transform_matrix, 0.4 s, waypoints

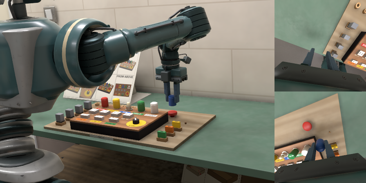R 520 -188 109, 1 2 -100, -9 -100 -2, 28. L 383 350 162, -1 0 -100, 18 -98 0, 39. Base. Camera -730 -902 530, 79 55 -26, 55 -83 -9
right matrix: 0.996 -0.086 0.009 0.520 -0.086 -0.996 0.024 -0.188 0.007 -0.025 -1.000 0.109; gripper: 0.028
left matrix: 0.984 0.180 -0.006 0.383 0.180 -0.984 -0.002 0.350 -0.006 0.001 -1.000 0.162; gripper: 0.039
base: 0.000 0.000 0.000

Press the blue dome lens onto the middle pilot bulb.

right matrix: 0.997 -0.079 0.014 0.508 -0.080 -0.990 0.113 -0.093 0.005 -0.114 -0.994 0.140; gripper: 0.020
left matrix: 0.984 0.180 -0.006 0.384 0.180 -0.984 -0.002 0.351 -0.006 0.001 -1.000 0.162
